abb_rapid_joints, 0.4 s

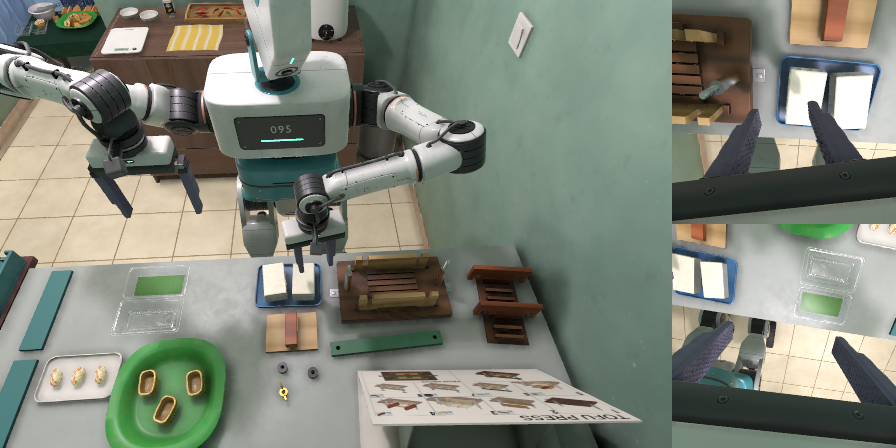R joints 152 51 -117 110 132 -100 54, 341 -240 1111, 0 0 -100, 0 -100 0, 128. L joints 111 24 -104 112 106 -79 94, 373 61 909, 0 1 -100, 18 -98 -1, 61. Torso joints 299. Base. Camera 849 53 1712, -59 7 -80, 9 100 2
T_ROB_R: MoveAbsJ [151.8,50.6,-117.0,110.5,132.2,-99.9,54.3], vmax, fine, tool0;
T_ROB_R: g_MoveTo 128.0;
T_ROB_L: MoveAbsJ [110.5,24.3,-103.8,112.2,105.8,-79.0,94.3], vmax, fine, tool0;
T_ROB_L: g_MoveTo 61.0;
Set_torso [299.4];
Set_base [0.0,0.0,0.0];

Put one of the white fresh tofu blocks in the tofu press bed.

T_ROB_L: MoveAbsJ [106.9,18.1,-105.5,108.5,102.5,-75.6,83.8], vmax, fine, tool0;
Set_base [-0.2,0.0,0.0];
